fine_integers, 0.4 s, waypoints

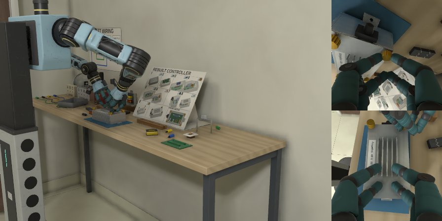R 379 -48 77, -1 57 -82, 100 1 0, 16, tips 19 -16 131, 19 16 131, -19 16 131, -19 -16 131. L 426 62 76, 21 -45 -87, 91 42 0, 12, tips 18 14 130, 19 -14 131, -19 -4 130, -19 7 130. Base. Camera -717 -1578 461, 68 70 -21, 72 -69 -1
37936,-4794,7730,-18570,-18817,-5845,1564,1877,-1605,13103,1857,1579,13116,-1857,1587,13088,-1857,-1555,13115,42628,6202,7632,14439,22487,-3822,1163,1833,1385,13025,1857,-1397,13057,-1857,-359,12991,-1857,686,12983,0,0,0

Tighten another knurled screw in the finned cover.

37905,-4831,6868,-18665,-18753,-5866,1579,1873,-1627,13146,1857,1615,13143,-1857,1527,13216,-1857,-2210,13366,42243,6135,7477,17997,20339,-4780,0,1833,-372,12176,1857,1259,11604,-1857,1951,11481,-1857,-1669,11527,-14,-7,-1
